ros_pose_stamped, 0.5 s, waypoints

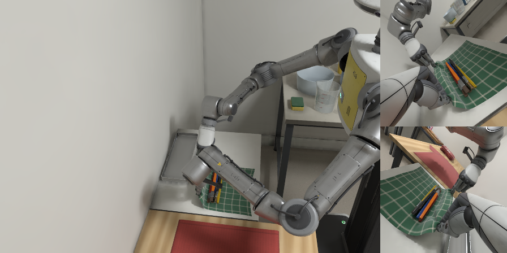R 640 5 844, 16 -2 -99, 7 100 -1, 0, tips 17 44 135, 17 58 136, 7 48 68, -11 47 60. L 649 187 842, 17 -1 -99, 6 100 0, 0, tips 18 -47 134, 17 -62 136, 7 -49 67, -11 -47 60. Base. Camera 505 1108 1828, 14 -80 -59, -99 -13 -5
right_pose: {position: {x: 0.6395, y: 0.0048, z: 0.8438}, orientation: {x: 0.033, y: 0.996, z: -0.006, w: 0.080}}
right_gripper: {position: 0.0000}
right_thumb: {thumb_x: 0.0174, thumb_y: 0.0442, thumb_z: 0.1350}
right_index: {index_x: 0.0175, index_y: 0.0584, index_z: 0.1364}
right_middle: {middle_x: 0.0066, middle_y: 0.0482, middle_z: 0.0676}
right_ring: {ring_x: -0.0108, ring_y: 0.0468, ring_z: 0.0604}
left_pose: {position: {x: 0.6489, y: 0.1874, z: 0.8423}, orientation: {x: 0.032, y: 0.996, z: -0.003, w: 0.086}}
left_gripper: {position: 0.0000}
left_thumb: {thumb_x: 0.0180, thumb_y: -0.0474, thumb_z: 0.1344}
left_index: {index_x: 0.0171, index_y: -0.0621, index_z: 0.1356}
left_middle: {middle_x: 0.0069, middle_y: -0.0486, middle_z: 0.0675}
left_ring: {ring_x: -0.0110, ring_y: -0.0470, ring_z: 0.0602}
base: {forward: 0.0000, left: 0.0000, turn_left: 0.000}

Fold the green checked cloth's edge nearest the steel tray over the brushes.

right_pose: {position: {x: 0.5768, y: 0.0078, z: 0.8466}, orientation: {x: 0.033, y: 0.975, z: -0.012, w: 0.221}}
right_thumb: {thumb_x: 0.0214, thumb_y: 0.0751, thumb_z: 0.1209}
right_index: {index_x: 0.0243, index_y: 0.0247, index_z: 0.1197}
right_middle: {middle_x: 0.0066, middle_y: 0.0483, middle_z: 0.0675}
left_pose: {position: {x: 0.5890, y: 0.1927, z: 0.8424}, orientation: {x: 0.031, y: 0.974, z: -0.008, w: 0.226}}
left_gripper: {position: 0.0003}
left_thumb: {thumb_x: 0.0209, thumb_y: -0.0752, thumb_z: 0.1207}
left_index: {index_x: 0.0230, index_y: -0.0330, index_z: 0.1218}
left_middle: {middle_x: 0.0069, middle_y: -0.0486, middle_z: 0.0673}
base: {forward: 0.0000, left: 0.0001, turn_left: 0.000}
